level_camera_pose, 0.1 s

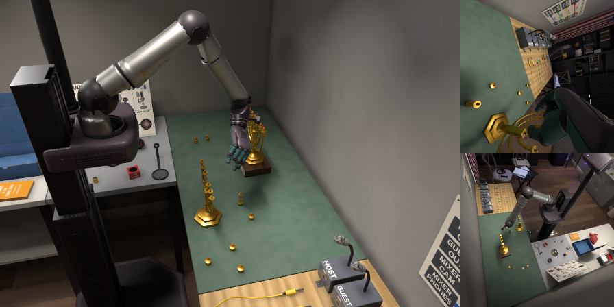R 11 793 1050, -47 84 -25, 49 2 -87, 18, tips 15 24 124, 15 70 126, 6 43 74, -10 40 66, -21 39 59. Base. Camera 1024, 0 58 82, 100 0 0
R503698512453584475549502413018t500500500i500500500m500500500r500500500l500500500 B500500500

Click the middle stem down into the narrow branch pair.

R507708516470593480557501418018m499500500r500499499l500501500
